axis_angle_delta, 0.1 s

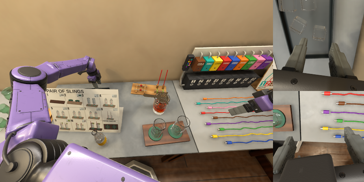R 504 -337 1119, 21 15 -97, 57 -82 0, 94. L 549 506 914, 0 -1 -100, 99 17 0, 42. Base. Head 20 51. Camera 122 27 1536, 59 21 -78, 34 -94 0

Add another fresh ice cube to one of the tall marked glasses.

right position: 0.0 -0.1 0.0
left position: 0.0 0.3 -0.4; rotation: 0.23 -0.20 0.95 1.2
base: 0.0 0.0 0.0
head: -0.1 0.0
